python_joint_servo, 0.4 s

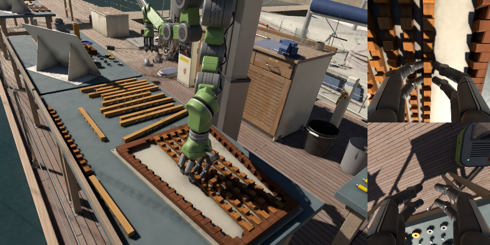R joints 72 -13 80 42 127 139 -35, 214 -607 86, 0 0 -100, 0 100 0, 23, tips 18 -19 146, 18 19 146, -18 19 146, -18 -19 146. L joints 66 -2 52 57 128 138 -98, 266 606 32, 0 0 -100, 94 34 0, 17, tips 18 15 146, 18 -18 147, -18 -18 147, -18 15 147. Torso joints 736. Base. Camera 523 1214 633, -27 -81 -52, -96 28 7
right.servo_j([1.256, -0.235, 1.394, 0.735, 2.213, 2.426, -0.614])
right.gripper.move(0.023)
right.move_thumb(0.018, -0.019, 0.146)
right.move_index(0.018, 0.019, 0.146)
right.move_middle(-0.018, 0.019, 0.146)
right.move_ring(-0.018, -0.019, 0.146)
left.servo_j([1.144, -0.031, 0.912, 0.999, 2.228, 2.405, -1.712])
left.gripper.move(0.017)
left.move_thumb(0.018, 0.015, 0.146)
left.move_index(0.018, -0.018, 0.147)
left.move_middle(-0.018, -0.018, 0.147)
left.move_ring(-0.018, 0.015, 0.147)
torso.move(0.736)
base.move(0.000, 0.000, 0.000)

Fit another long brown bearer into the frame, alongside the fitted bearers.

right.servo_j([1.255, -0.234, 1.393, 0.734, 2.213, 2.426, -0.613])
right.move_thumb(0.018, -0.019, 0.147)
right.move_index(0.018, 0.019, 0.147)
right.move_middle(-0.018, 0.019, 0.147)
right.move_ring(-0.018, -0.019, 0.147)
left.servo_j([1.073, -0.073, 1.035, 0.971, 2.147, 2.514, -1.821])
left.gripper.move(0.021)
left.move_thumb(0.018, 0.018, 0.146)
left.move_index(0.018, -0.019, 0.146)
left.move_middle(-0.018, -0.019, 0.147)
left.move_ring(-0.018, 0.018, 0.147)
